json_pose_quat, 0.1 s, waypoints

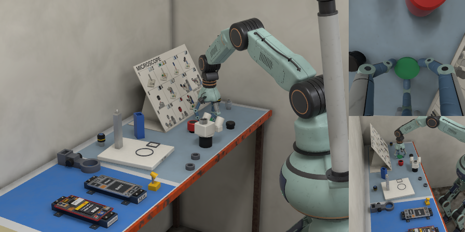R 357 -519 775, 0 -1 -100, 71 -71 1, 54, tips 0 -34 147, 30 18 147, -31 18 147. Base. Camera 105 1735 1683, 16 -92 -37, -99 -17 -1
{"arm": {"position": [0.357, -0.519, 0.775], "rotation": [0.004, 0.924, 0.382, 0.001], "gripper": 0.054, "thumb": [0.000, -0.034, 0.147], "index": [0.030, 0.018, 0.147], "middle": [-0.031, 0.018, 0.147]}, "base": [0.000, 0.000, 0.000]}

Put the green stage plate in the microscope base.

{"arm": {"position": [0.357, -0.519, 0.785], "rotation": [0.007, 0.926, 0.378, 0.004], "gripper": 0.038, "thumb": [0.000, -0.027, 0.145], "index": [0.021, 0.013, 0.144], "middle": [-0.022, 0.013, 0.144]}}
